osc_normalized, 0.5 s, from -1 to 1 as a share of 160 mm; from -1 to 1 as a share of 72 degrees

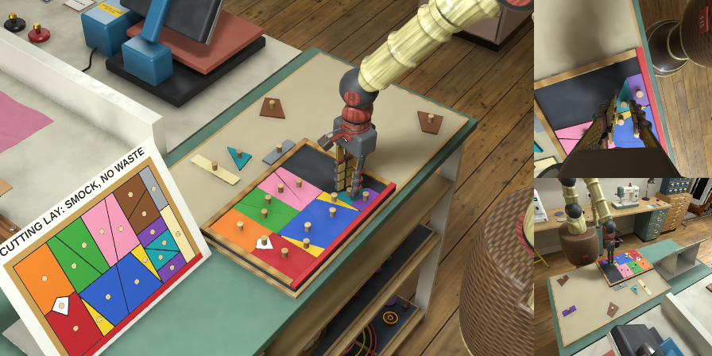R 475 150 64, 0 0 -100, -98 18 0, 25. Base. Camera -300 1231 1354, 50 -52 -69, -73 -69 -1

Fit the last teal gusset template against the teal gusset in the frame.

[0.578, 0.148, 0.139, 0.001, -0.002, -0.040, 0.62, 0.000, 0.000, 0.000]
